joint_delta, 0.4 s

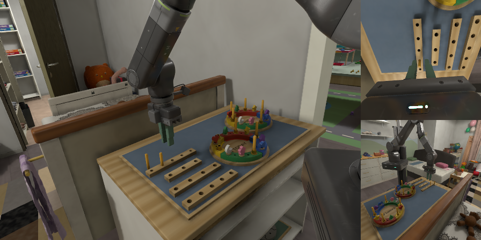R joints -71 60 80 -1 40 -77, 298 491 107, 0 -1 -100, -52 -86 0, 20. Torso joints 421. Base. Camera -276 232 439, 87 32 -39, 31 -95 -9

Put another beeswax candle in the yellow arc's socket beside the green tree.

R473517481503501524500
